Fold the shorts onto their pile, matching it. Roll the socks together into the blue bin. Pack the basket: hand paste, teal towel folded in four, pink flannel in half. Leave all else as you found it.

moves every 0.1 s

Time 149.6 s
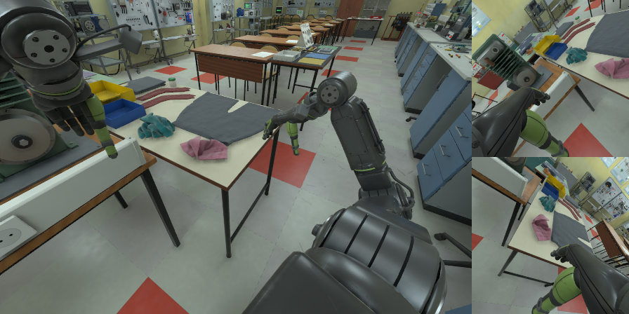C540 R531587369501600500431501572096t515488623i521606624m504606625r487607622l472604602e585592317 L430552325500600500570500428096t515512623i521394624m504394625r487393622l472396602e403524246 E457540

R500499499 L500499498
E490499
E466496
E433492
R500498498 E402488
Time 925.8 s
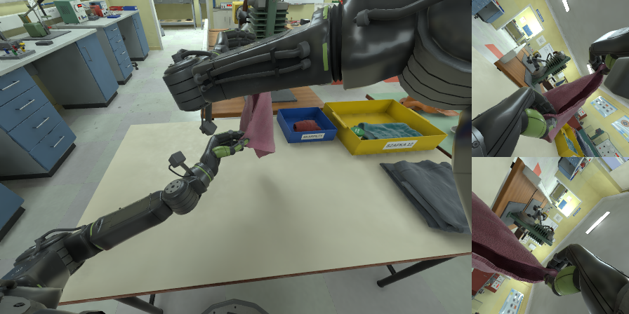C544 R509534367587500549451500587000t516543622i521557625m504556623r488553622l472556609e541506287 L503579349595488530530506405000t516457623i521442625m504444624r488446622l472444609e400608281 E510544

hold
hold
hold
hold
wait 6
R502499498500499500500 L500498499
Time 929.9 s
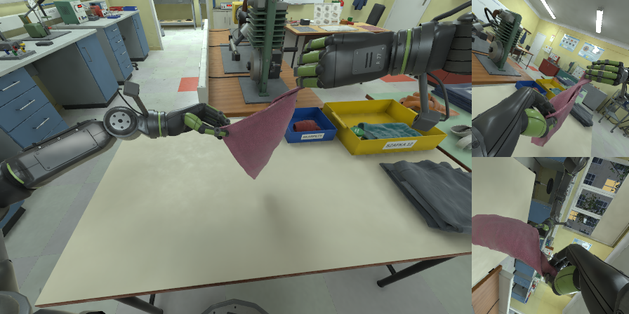C544 R534537347466539585408502462000t517545622i521559625m504557624r488553622l472556609e603498251 L490565340587535466459515410000t516457623i522442625m504444624r488447622l472445609e380570287 E510544

R508506489494486498500e507511508 L497490494505501507500m500503499
R507506489494486498500e507512509 L497491494505500508500
R506506488495487498500e507512509 L497491493505498508500
R506507487496487497500i499489496e506511508 L498491492506496509500
R505507486496487496500e505511508 L498491491506495509500l500501500
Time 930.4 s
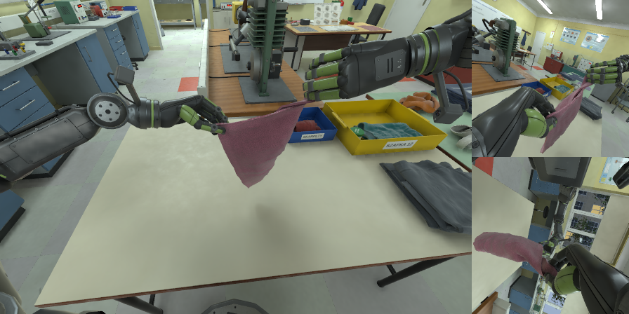C544 R537542341448549570420501440000t517545621i521560626m504557624r488553622l472556609e607504255 L488561337582551472459517411000t516457623i522442625m504445624r488447622l472445609e378562286 E510544

R504507485496488496500e505511508 L498492490506495509500
R504508483496488496500e505511507 L499493490506495510500
R504509483497488496500e505511506 L499493490506494510500
R505511482497488495500e505511506 L499493490505494509500
R504511481496488495500e506511506 L500493490505495509500
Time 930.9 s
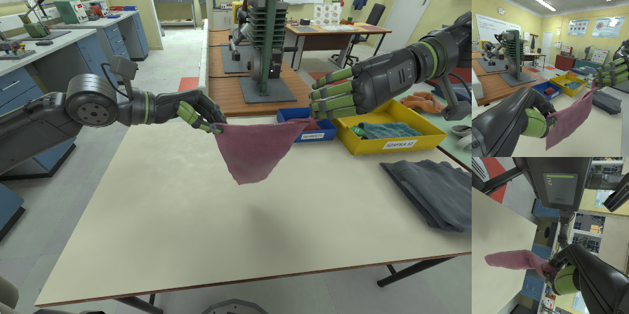C544 R539547332438558553436502423000t517546621i521560626m504557624r488553622l472556609e610510258 L487558333573567487465520408000t517457623i522442626m504445624r488447622l472446609e377556286 E510544

R503510480496488496500e506511505 L500493489506495509500
R503511481497489496500e505511504 L500494490505495508500
R503511481497489496500e505512504 L500494490505495508500
R503511480497489496500e505512504 L500494490505495508500
R503510481497490496500e505511504 L500494490505495508500
